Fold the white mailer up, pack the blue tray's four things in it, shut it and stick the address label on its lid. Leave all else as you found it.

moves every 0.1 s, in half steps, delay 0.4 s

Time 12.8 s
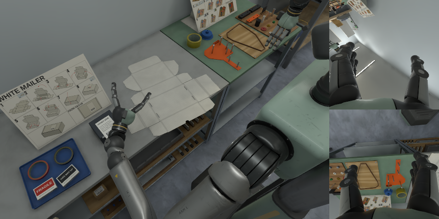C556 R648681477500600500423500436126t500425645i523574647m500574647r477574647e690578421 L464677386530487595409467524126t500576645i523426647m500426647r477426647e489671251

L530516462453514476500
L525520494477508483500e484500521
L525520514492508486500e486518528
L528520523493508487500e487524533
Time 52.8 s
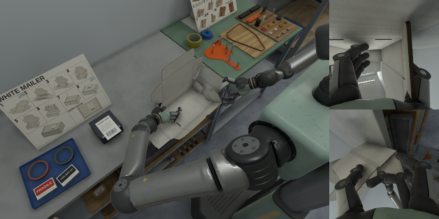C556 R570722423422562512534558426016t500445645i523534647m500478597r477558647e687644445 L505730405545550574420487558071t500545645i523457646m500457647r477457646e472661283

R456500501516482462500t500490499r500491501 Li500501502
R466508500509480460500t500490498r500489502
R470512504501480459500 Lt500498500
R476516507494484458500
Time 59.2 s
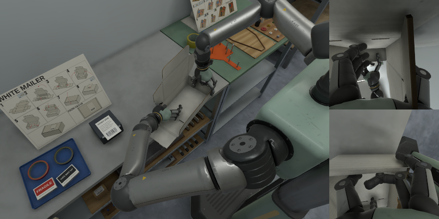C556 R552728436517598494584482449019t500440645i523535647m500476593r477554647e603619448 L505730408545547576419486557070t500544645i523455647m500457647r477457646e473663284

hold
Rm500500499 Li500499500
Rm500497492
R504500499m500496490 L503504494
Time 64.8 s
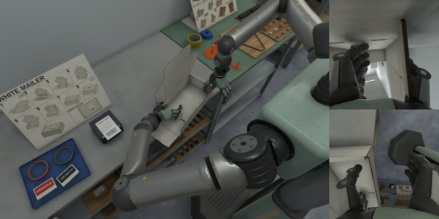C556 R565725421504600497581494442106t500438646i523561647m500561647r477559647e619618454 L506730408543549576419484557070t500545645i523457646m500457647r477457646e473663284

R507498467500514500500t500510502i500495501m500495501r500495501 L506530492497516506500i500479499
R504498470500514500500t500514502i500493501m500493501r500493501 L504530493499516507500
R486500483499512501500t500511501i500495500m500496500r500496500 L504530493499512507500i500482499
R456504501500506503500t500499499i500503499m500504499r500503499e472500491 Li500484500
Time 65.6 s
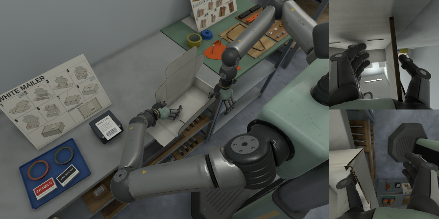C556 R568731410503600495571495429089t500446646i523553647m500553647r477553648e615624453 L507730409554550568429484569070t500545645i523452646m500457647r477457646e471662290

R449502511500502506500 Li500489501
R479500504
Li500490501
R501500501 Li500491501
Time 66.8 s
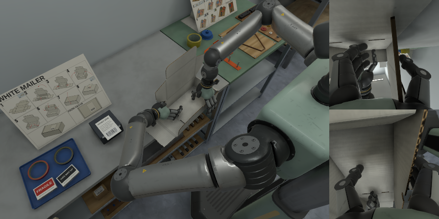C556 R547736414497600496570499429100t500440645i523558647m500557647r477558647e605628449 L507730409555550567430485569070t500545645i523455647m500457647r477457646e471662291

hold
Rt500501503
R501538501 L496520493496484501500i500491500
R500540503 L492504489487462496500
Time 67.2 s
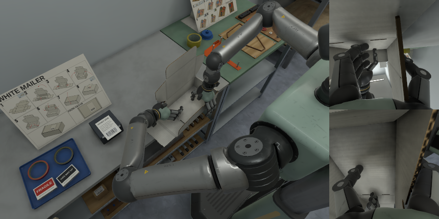C556 R547737414492600501570507429100t500440643i523558647m500557647r477558647e605629449 L508730408555550567430484569070t500545645i523457647m500457647r477457646e472662291

Rt500501503 L480496477484468496500
R501536501t500500503 L463494469486496500500
R501534501 L452496466484516501500i500504500
L449500466483522503500i500507500
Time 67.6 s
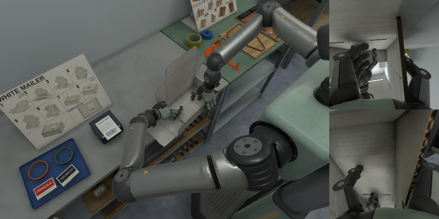C556 R547738414490600502569508428100t500440644i523558647m500557647r477558647e605629450 L507730408550551570424487564070t500545645i523457647m500457647r477457646e472662286

L463502460483524506500i500507499
Rt500499502 L486502455484528507500
R503536500t500498502 L509502455486530508500i500502500
L527504459487534510500e491474523
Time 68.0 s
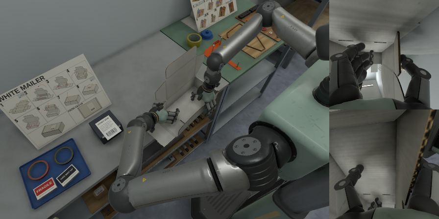C556 R546737414491600502569508428099t500441645i523558647m500557647r477558647e605629450 L499729400549560564423495563070t500545645i523451647m500457647r477457646e470656284

Rt500498502 L544504473489538511500
R501536501t500498501 L554502489492540511500
Rt500498501 L555502510493528507500
L554500528
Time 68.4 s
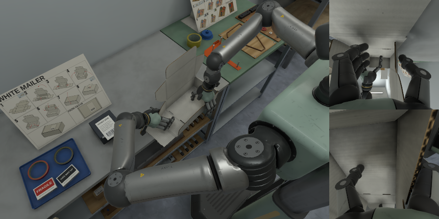C556 R546737414491600502569508428099t500441646i523558647m500557647r477558647e605629450 L498730389556569546438498578070t500545645i523457647m500457647r477457646e468651287

L549502541500490500500
Rt500497500 L542500548503464497500
R501534501 L535498550503448494500
L527498552504442493500
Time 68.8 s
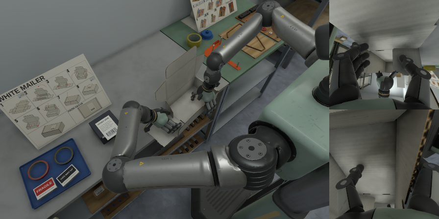C556 R547737414491600502569508428099t500441646i523558647m500557647r477558647e605629450 L510730388560575529457500590071t500545645i523457647m500457647r477457646e468650298

R501534501 L517498557506442494500
Rt500502501 L513498558507440496500e510528496
R507532501t500505502 L493498524504462499500
R508532500486498486500t500509503 L465498473499494501500
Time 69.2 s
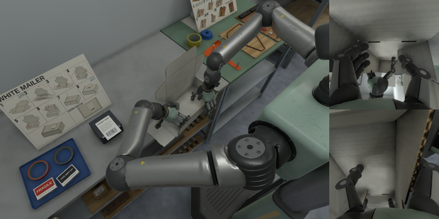C556 R546737414491600502570507428102t500438645i523558647m500557647r477558647e605629450 L518730398551573545434500575070t500544645i523457647m500457647r477457646e469656294

R508534500t500511503 L442502439496516504500t500501500
Rt500514503 L438502432496522504500
Rt500516503 L439504431492522506500
R508534500t500517504 L444504432490520507500
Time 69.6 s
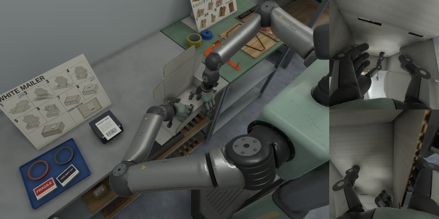C556 R545738414491600501570507429109t500431643i523558647m500557647r477558647e605629450 L518729405535570562413499550069t500544645i523457647m500457647r477457646e470658290

Rt500519504 L446502429486516511500
Rt500520504 L449502429483512517500
Rt500521504 L465502425479510521500
R511536497t500523504 L487502422477506523500
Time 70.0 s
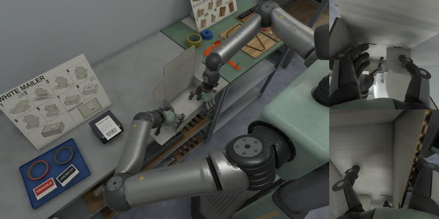C556 R545738414490600502570508429108t500432643i523558647m500557647r477558647e605629450 L505730390541575552422499563070t500544645i523457647m500457647r477457646e469651280

Rt500524504 L523502435482504521500
Rt500525504 L558504453483502520500
Rt500526504 L569504496489500514500e491504540
Rt500527504 L566504541493500507500
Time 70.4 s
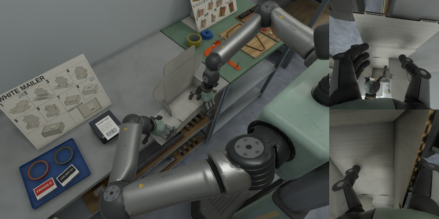C556 R545738414490599502570508429107t500433643i523558647m500557647r477558647e605629450 L496730373534585539428497569070t500544645i523457647m500457647r477457646e470645274

Rt500528504 L530504555494496503500
Rt500529503 L484502547496490504500
Rt500529503 L460500540499476501500
Rt500529503 L460500542503462494500
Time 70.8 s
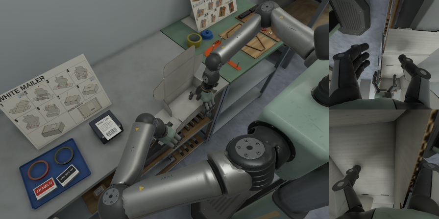C556 R545738414490599502570509429106t500434644i523558647m500557647r477558647e605629450 L507731366523593530429495570070t500544645i523457647m500457647r477457646e468646280

L479500549511458489500
Rt500530502 L501500555521462484500
Rt500531502 L518498555527478482500
L531496551531498483500r500502500
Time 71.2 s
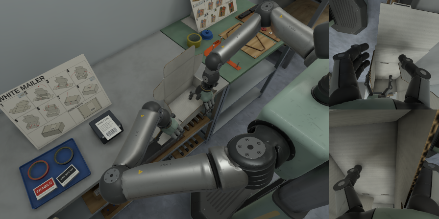C556 R544738415489599503570509429103t500437644i523558647m500557647r477558647e605629450 L504731377519593531420496560070t500544645i523457647m500457647r477457646e468648287

Rt500531502 L538498547528518483500
Rt500531502 L540498542523538486500
L544498538517552489500e497508548
Rt500532502 L551500531511556492500
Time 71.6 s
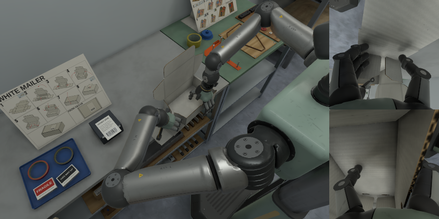C556 R544738415489599503570509429103t500437644i523558647m500557647r477558647e605629450 L504731388522584549409499542070t500544645i523457647m500457647r477457646e469652283

L554500526507558493500r500498500
L555500518503558494500r500497500
L544500510501542496500r500494500
Rt500530501 L525500503500518500500r500491501
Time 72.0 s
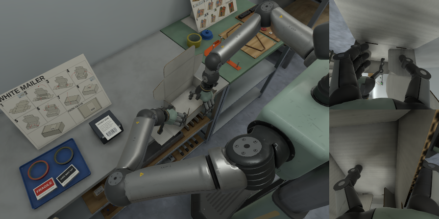C556 R544738415489599503570509429102t500438644i523558647m500557647r477558647e605629450 L514730397546573551426500567070t500545645i523457647m500457647r477459646e469655292

R516538493t500529501i500499500 Lr500489501
Lr500487500
Lr500486500
Rt500528502 L499496476499490501500r500485499
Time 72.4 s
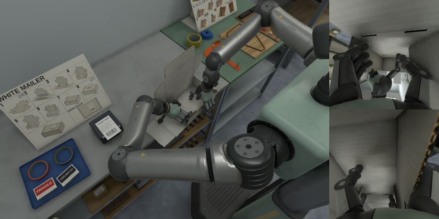C556 R545738415489599503570510429101t500440645i523559646m500558646r477558647e605629450 L522730401564569534454499589070t500545645i523457647m500457647r477464646e470655305

Ri500499501 L480486443499474501500r500484499
L466480418497464503500r500481499
R514536494t500527502 L462476408496460501500r500480498
Rm500499501 L466478407496464501500r500478498
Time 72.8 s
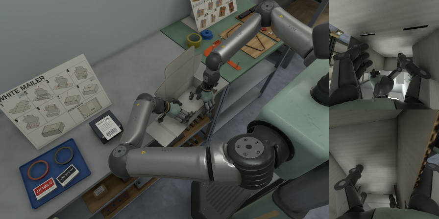C556 R545738415489599502570509429101t500440645i523558646m500558646r477558647e605629450 L523730400563570534454499589070t500545645i523457647m500457647r477464647e469655303

L468480411499466501500r500482498
Ri500499500 L475488412499474501500r500496500
Rt500525502 L490496414500488500500r500509501
Rt500524502 L503504412501500499500r500512501
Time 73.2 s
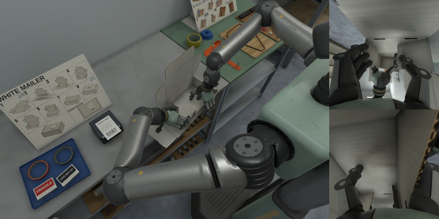C556 R545737414489599502571509430100t500440645i523558647m500558646r477558647e605629450 L515725385552571548433500574070t500545645i523457647m500457647r477457647e470650276

L511508412501508499500
Rt500523502 L517510412501512499500
Rt500522502i500501500 L518512414503512497500
L514510438503510497500
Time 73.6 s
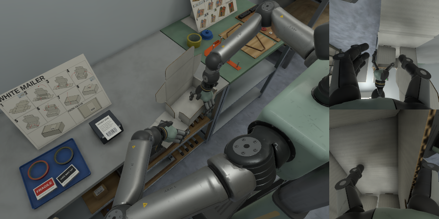C556 R544737414490599502570509429099t500442645i523557647m500558647r477558647e605629450 L511723365544571554423499564070t500545645i523457647m500457647r477450646e477641254

Rt500521502 L507504473
hold
Rm500500499
Rt500520502
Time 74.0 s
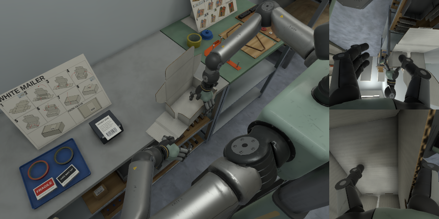C556 R544737414490599502570509429099t500441645i523557647m500558647r477558647e605629450 L514725345549570552428499569070t500545645i523457647m500457647r477456647e483634244

hold
Rt500519503m500501500
L500502506
Rt500518503
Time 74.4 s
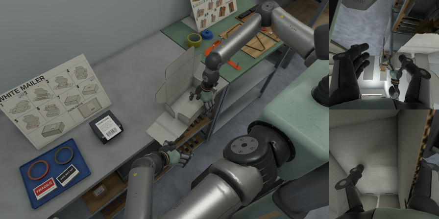C556 R544737414490599502570509429098t500441645i523558647m500557646r477558647e605629450 L515725344550569552429499570070t500545645i523457647m500457647r477456647e483634243

L499502504
Rt500518502
hold
Rt500517502 Lt500512500i500508500m500512500r500489500
Lm500508502
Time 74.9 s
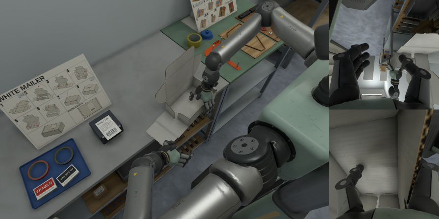C556 R545737414490599502570509429100t500441646i523558647m500559646r477558647e605629450 L515726344550569552429499570070t500545645i523457647m500457647r477456647e483634244

Lt500512500m500515498r500489500
Rt500516502 Lt500508500m500514498r500494500
Lm500514497r500496500
Li500501500m500514496
Rt500515502 Lm500514496
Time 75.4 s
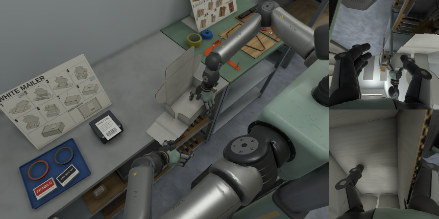C556 R545737414490599502570509429100t500441645i523558647m500559646r477558647e605629450 L515726344550569551429499571071t500553645i523463647m500465648r477447647e483634244

Lm500513495
Lm500513495
Lm500512494
Rt500515503 Lm500512493
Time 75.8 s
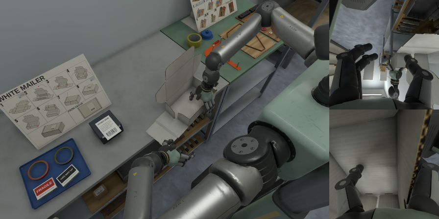C556 R545737414490599502570509429101t500440645i523558647m500559646r477558647e605629450 L515726344550569551429499570059t500559645i523465647m500482643r477443647e483634244

Lm500512493
Lm500511492
R513540499 L500498503m500511492
L500492503m500510491
